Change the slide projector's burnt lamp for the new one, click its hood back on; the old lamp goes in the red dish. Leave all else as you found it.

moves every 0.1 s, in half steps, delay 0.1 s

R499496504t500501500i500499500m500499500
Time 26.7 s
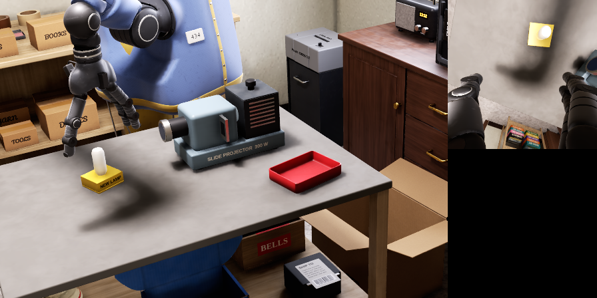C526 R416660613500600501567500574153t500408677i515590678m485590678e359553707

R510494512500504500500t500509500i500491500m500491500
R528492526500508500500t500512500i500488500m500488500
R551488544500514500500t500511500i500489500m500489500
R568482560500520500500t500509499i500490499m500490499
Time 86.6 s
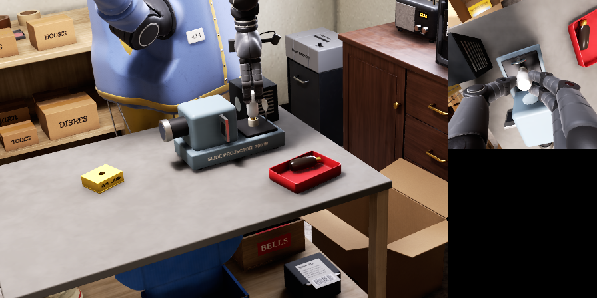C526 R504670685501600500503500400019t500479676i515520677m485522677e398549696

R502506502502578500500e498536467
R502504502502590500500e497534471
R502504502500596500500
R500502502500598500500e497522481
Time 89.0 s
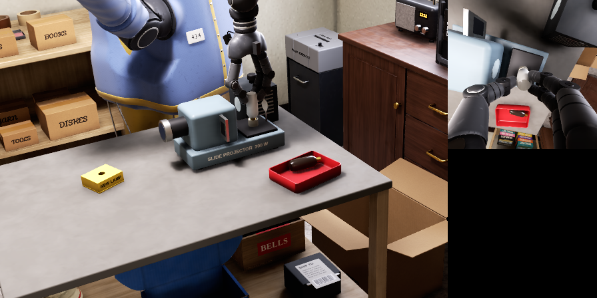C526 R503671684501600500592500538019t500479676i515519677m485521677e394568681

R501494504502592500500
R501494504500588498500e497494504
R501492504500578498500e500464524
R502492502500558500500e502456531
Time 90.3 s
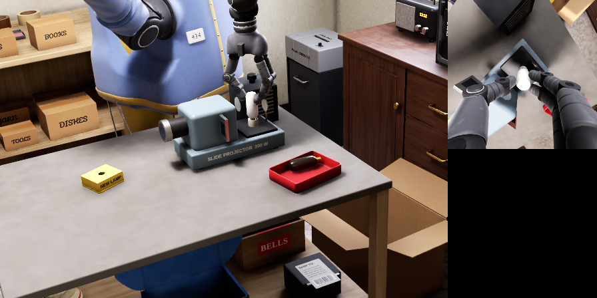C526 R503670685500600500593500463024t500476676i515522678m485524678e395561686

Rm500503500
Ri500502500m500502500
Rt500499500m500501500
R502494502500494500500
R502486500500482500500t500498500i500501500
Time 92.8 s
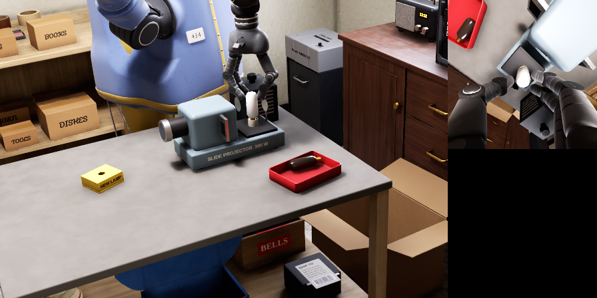C526 R504668684500600500404500527033t500472677i515527678m485527678e400541704

R499498504500404502500
R499498504500404500500
R501496504498404500500
R499496504498410500500e498502498
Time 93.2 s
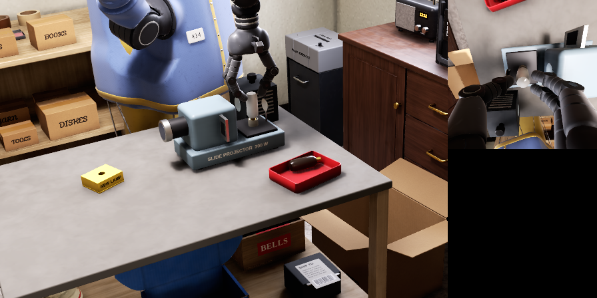C526 R504668684500600500411500455033t500472677i515527678m485527678e402537708

R499498506500422500500e485536463
R498504502500436500500e480552445
R498508500500454500500e485548450
R499508504500472500500e494536464
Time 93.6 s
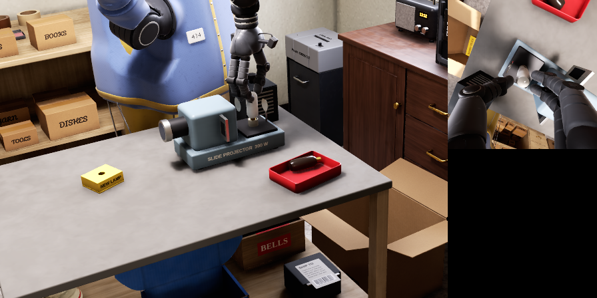C526 R503669684500600500447500415033t500472677i515527678m485527678e399545700

R501504506e499520482
Re501508492
R499496504500500500500
hold
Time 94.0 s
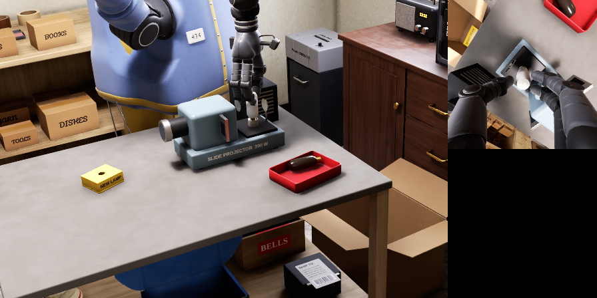C526 R504670685500600500455500411033t500472677i515527678m485527678e398547698

R500498502
Rt500505500i500495500m500494500
hold
Rt500505500m500494499
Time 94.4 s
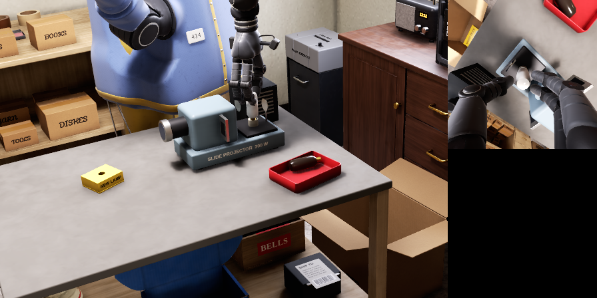C526 R504670685500600500455500411029t500474677i515525678m485525679e398547698

Rt500501500i500495500m500494499
Rt500499500i500495500m500494500
Rt500503499i500498499m500498499
Rt500514495i500493497m500492497
Rt500523491i500487494m500486494
R500496502500512500500t500525489i500483493m500483493e497520481
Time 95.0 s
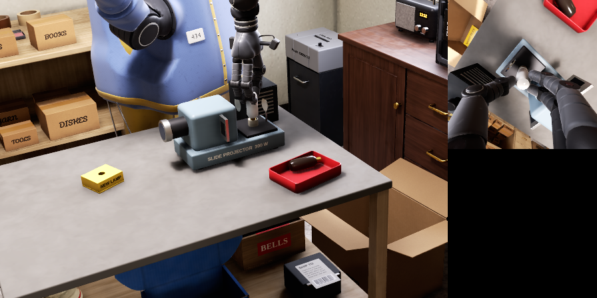C526 R504670685500600500455500411021t500477676i515520677m485520678e398547698

R500496502500538500500m500483493e492536466
R500496500500562500500i500483494m500482493
R500496500500580500500t500523490
R500496502500592500500
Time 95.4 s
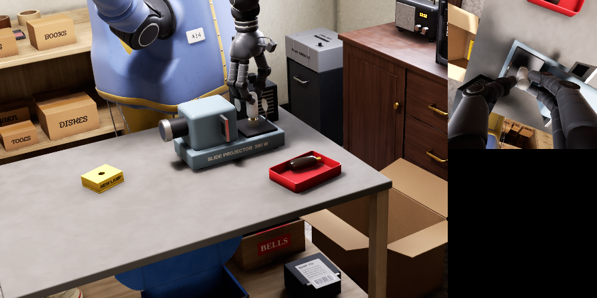C526 R504670685500600500422500438019t500478676i515520677m485520677e397552693

R500496502500594500500
R500496502500594500500
R500496502500596500500
R500496502500594500500e497520483
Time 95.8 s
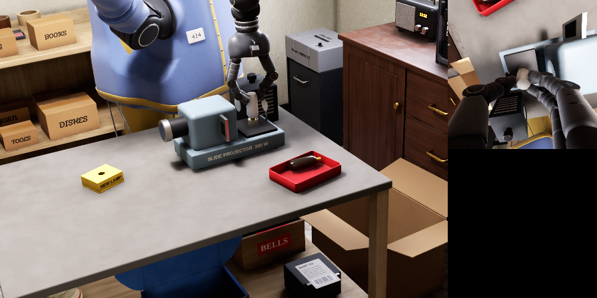C526 R504671684500600500401500513019t500478676i515520677m485520677e397554691

R498496502500594500500
R498494502500594500500
R498496502500594500500e497520485
R498496502500594500500
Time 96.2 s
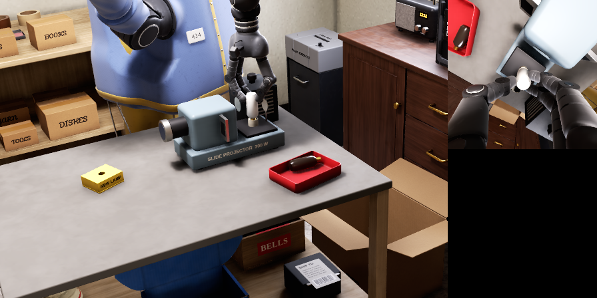C526 R504671684500600500427500569019t500478676i515520677m485520677e396557689

R498494502500594500500
R499494504500594500500e495520485
R499494504500594498500
R497494504500594498500
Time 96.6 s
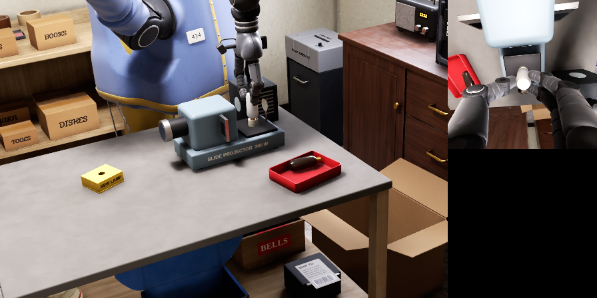C526 R503671684500600500491500600019t500478676i515520677m485520678e396561686

R499494504500592500500
R499494504502592500500e499518486
R499494504500594500500
R499494504500594500500
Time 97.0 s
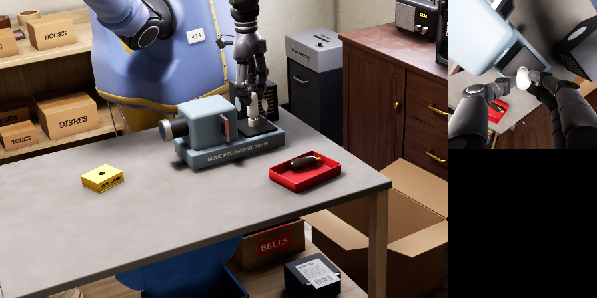C526 R503671684500600500565500576019t500478676i515520677m485520678e395563684

R499494504500594498500e494518489
R499494504500594498500
R499494504500592500500e498518489
R501494504500594500500
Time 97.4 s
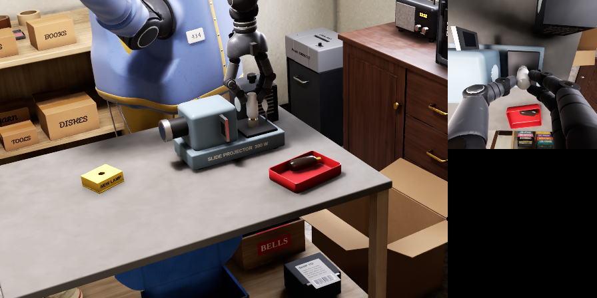C526 R503671684500600500599500514019t500478676i515520677m485520678e395566683

R501494504500590500500e498502498
R501494504500576500500e501474516
R502494502500558500500e500470520
R502494502500530500500
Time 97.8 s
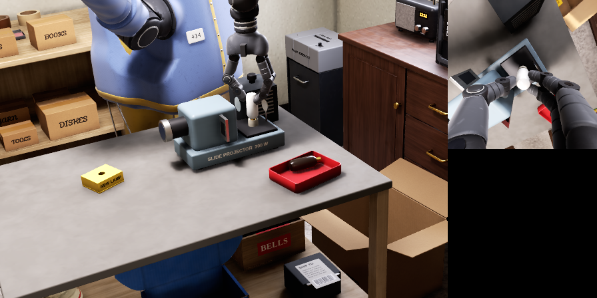C526 R503671685500600500594500466019t500478676i515520677m485520678e396562685

hold
R500494502
hold
Rt500514495i500490497m500489497
Rt500502499i500498499m500498499
